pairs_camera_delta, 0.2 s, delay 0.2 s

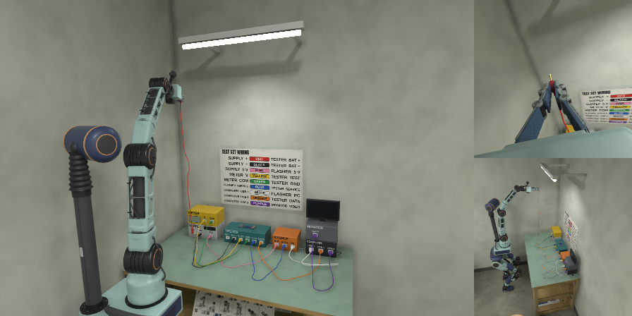R -292 -301 1497, 11 0 99, 99 -1 -11, 10. Base. Camera 1510, -3 -99 -15

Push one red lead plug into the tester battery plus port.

position x=-5 y=-2 z=+32 rotation rx=+2.4 ry=-0.9 rz=-0.4 grip=-10 | base forward=+0 left=+0 turn_left=+0.0
